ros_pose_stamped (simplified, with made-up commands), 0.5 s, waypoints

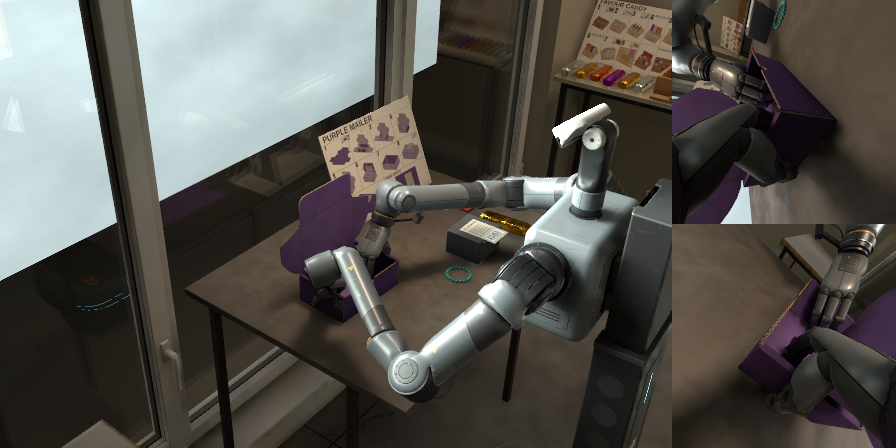R 572 10 23, 2 -12 -99, 4 99 -12, 51, tips 17 13 123, 27 80 125, 6 81 124, -16 81 121. L 606 203 36, 51 1 -86, 4 100 4, 42, tips 17 -23 124, 27 -82 124, 6 -81 125, -15 -79 121. Camera -403 1477 1263, 51 -68 -53, -80 -60 0
right_pose: {position: {x: 0.5717, y: 0.0098, z: 0.0234}, orientation: {x: 0.018, y: 0.998, z: -0.062, w: 0.013}}
right_gripper: {position: 0.0508}
right_thumb: {thumb_x: 0.0172, thumb_y: 0.0130, thumb_z: 0.1232}
right_index: {index_x: 0.0265, index_y: 0.0798, index_z: 0.1249}
right_middle: {middle_x: 0.0056, middle_y: 0.0807, middle_z: 0.1244}
right_ring: {ring_x: -0.0156, ring_y: 0.0808, ring_z: 0.1212}
left_pose: {position: {x: 0.6065, y: 0.2030, z: 0.0358}, orientation: {x: 0.026, y: 0.964, z: 0.013, w: 0.264}}
left_gripper: {position: 0.0417}
left_thumb: {thumb_x: 0.0170, thumb_y: -0.0234, thumb_z: 0.1238}
left_index: {index_x: 0.0268, index_y: -0.0819, index_z: 0.1244}
left_middle: {middle_x: 0.0056, middle_y: -0.0812, middle_z: 0.1249}
left_ring: {ring_x: -0.0154, ring_y: -0.0787, ring_z: 0.1213}

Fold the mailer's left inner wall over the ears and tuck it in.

right_pose: {position: {x: 0.5738, y: 0.0092, z: 0.0010}, orientation: {x: 0.023, y: 0.996, z: -0.085, w: 0.014}}
right_gripper: {position: 0.0632}
right_thumb: {thumb_x: 0.0163, thumb_y: 0.0129, thumb_z: 0.1232}
right_index: {index_x: 0.0285, index_y: 0.1048, index_z: 0.1219}
right_middle: {middle_x: 0.0056, middle_y: 0.0810, middle_z: 0.1245}
right_ring: {ring_x: -0.0153, ring_y: 0.0810, ring_z: 0.1212}
left_pose: {position: {x: 0.6129, y: 0.2037, z: 0.0299}, orientation: {x: 0.028, y: 0.954, z: 0.008, w: 0.300}}
left_gripper: {position: 0.0317}
left_thumb: {thumb_x: 0.0171, thumb_y: -0.0331, thumb_z: 0.1219}
left_index: {index_x: 0.0268, index_y: -0.0791, index_z: 0.1243}
left_middle: {middle_x: 0.0056, middle_y: -0.0782, middle_z: 0.1239}
left_ring: {ring_x: -0.0154, ring_y: -0.0777, ring_z: 0.1213}
